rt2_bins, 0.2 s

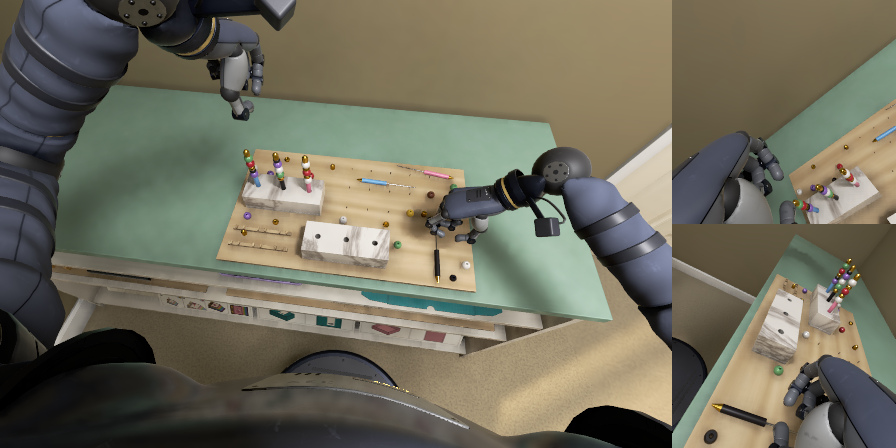R 427 -178 69, -17 1 -98, 15 99 -1, 8, tips 18 30 106, 18 64 108, 6 43 74, -10 40 66, -22 39 59. L 459 180 328, 0 0 -100, -100 0 0, 12, tips 17 -28 107, 17 -66 108, 6 -43 74, -10 -40 66, -22 -39 60. Base. Head 8 60. Camera 116 10 611, 50 7 -86, 14 -99 0

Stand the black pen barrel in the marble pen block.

0 124 131 114 129 130 143 230 128 128 128 128 128 128 128 128 128 128 128 128 128 128 128 128 128 128 128 128 128 222 128 128 128 128 128 128 128 128 128 128 128 128 128 128 128 128 128 128 128 128
